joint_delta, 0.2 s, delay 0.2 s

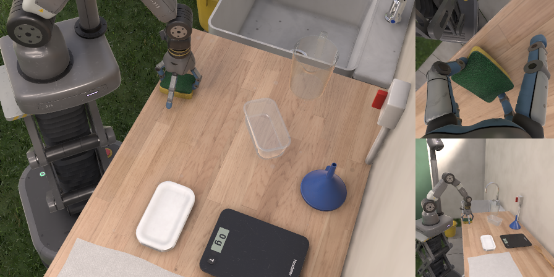R joints -67 33 114 0 33 16, 159 325 27, -1 -1 -100, 63 78 -1, 72, tips 0 -45 123, 89 0 114, 0 40 123, -89 0 114. Torso joints 293. Camera 1084 -30 1224, -50 25 -83, 39 92 3

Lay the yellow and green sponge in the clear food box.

R514415472511601526486t500504500i498500501m500497500r502500501
